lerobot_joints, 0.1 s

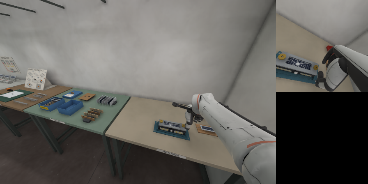R joints 9 -18 121 -24 45 9, 537 -87 106, 4 -1 -100, 92 -38 4, 19, tips 24 38 155, 24 95 156, 9 62 105, -14 57 94, -30 56 85. Torso joints 279. Base. Camera 31 170 576, 88 14 -45, 15 -99 0
{"j1.pos": 9.2, "j2.pos": -17.5, "j3.pos": 120.9, "j4.pos": -24.4, "j5.pos": 44.8, "j6.pos": 9.0, "grip.pos": 14, "thumb_x.pos": 23.6, "thumb_y.pos": 37.6, "thumb_z.pos": 154.9, "index_x.pos": 24.2, "index_y.pos": 95.3, "index_z.pos": 155.9, "middle_x.pos": 8.6, "middle_y.pos": 61.5, "middle_z.pos": 105.3, "ring_x.pos": -14.1, "ring_y.pos": 57.1, "ring_z.pos": 94.1, "little_x.pos": -30.1, "little_y.pos": 55.7, "little_z.pos": 84.8, "t1.pos": 278.6, "forward.pos": 0.0, "left.pos": 0.0, "turn_left.pos": 0.0}

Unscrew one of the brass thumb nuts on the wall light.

{"j1.pos": 8.6, "j2.pos": -15.8, "j3.pos": 121.2, "j4.pos": -24.5, "j5.pos": 42.6, "j6.pos": 10.5, "grip.pos": 15, "thumb_x.pos": 23.7, "thumb_y.pos": 37.6, "thumb_z.pos": 154.9, "index_x.pos": 24.0, "index_y.pos": 94.9, "index_z.pos": 156.1, "middle_x.pos": 8.5, "middle_y.pos": 61.6, "middle_z.pos": 105.4, "ring_x.pos": -14.2, "ring_y.pos": 56.4, "ring_z.pos": 94.0, "little_x.pos": -29.7, "little_y.pos": 55.7, "little_z.pos": 84.9, "t1.pos": 278.6, "forward.pos": 0.0, "left.pos": 0.0, "turn_left.pos": 0.0}
